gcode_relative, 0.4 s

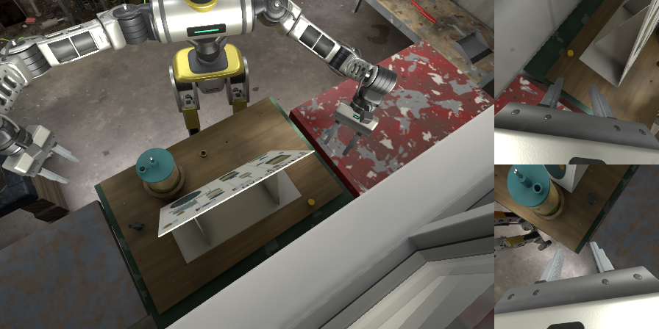R 473 -420 1120, 14 31 -94, 91 -41 0, 50. L 519 316 1078, 40 -41 -82, -72 -70 0, 50. Base. Camera 835 -42 1793, -39 11 -91, 20 98 3

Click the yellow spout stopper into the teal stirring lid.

T2 G91 G1 X60.4 Y-34.2 Z-57.3 A-0.2 B0.0 C-1.2 S47.0
M100 (base) 0.4 0.0 0.0
